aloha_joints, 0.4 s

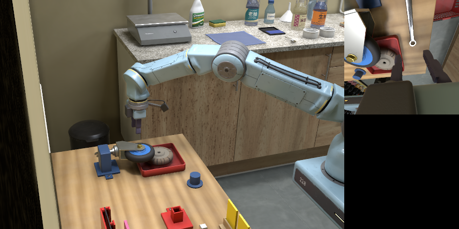R joints 33 65 -13 52 -6 74 -68, 613 -424 95, 3 0 -100, 5 -100 0, 42. Torso joints 546. Base. Camera 904 829 795, -28 -85 -45, -95 31 2
[0.570, 1.136, -0.232, 0.903, -0.100, 1.294, -1.194, 0.59, 0.546, 0.000, 0.000, 0.000]

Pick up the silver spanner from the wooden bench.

[0.585, 1.292, -0.245, 0.670, -0.145, 1.405, -1.201, 0.59, 0.546, 0.000, 0.000, 0.000]
